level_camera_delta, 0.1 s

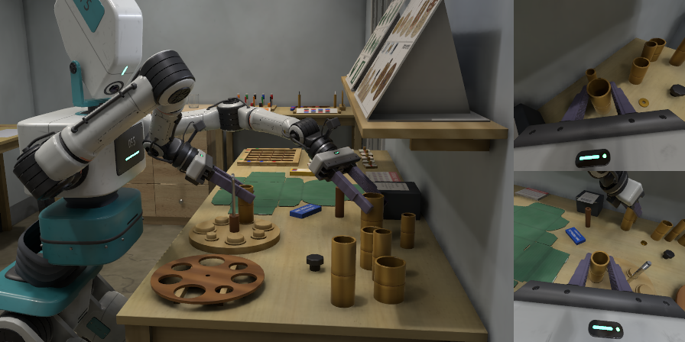R -27 370 1315, 83 55 6, 7 0 -100, 39. L 265 367 1210, 58 57 -59, -71 0 -70, 51. Base. Camera 458, 0 23 97, 100 2 0

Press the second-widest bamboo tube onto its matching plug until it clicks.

R499500499500500502515 L500501500500500500489 B500500500
